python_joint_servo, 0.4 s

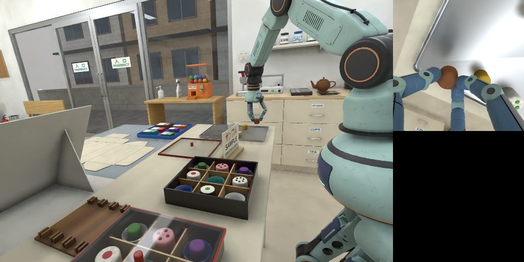R joints 52 42 91 8 43 -58, 329 -437 66, 0 0 -100, 100 1 0, 15, tips 0 -35 146, 5 1 147, -6 2 147. Torso joints 290. Base. Camera 196 653 320, 38 -88 -27, -92 -38 -7
arm.servo_j([0.899, 0.739, 1.582, 0.137, 0.755, -1.004])
arm.gripper.move(0.015)
arm.move_thumb(0.000, -0.035, 0.146)
arm.move_index(0.005, 0.001, 0.147)
arm.move_middle(-0.006, 0.002, 0.147)
torso.move(0.290)
base.move(0.000, 0.000, 0.000)

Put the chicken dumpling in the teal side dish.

arm.servo_j([0.878, 0.559, 1.635, 0.121, 0.885, -0.911])
arm.move_thumb(0.000, -0.026, 0.144)
arm.move_index(-0.009, -0.005, 0.139)
arm.move_middle(0.009, -0.005, 0.138)
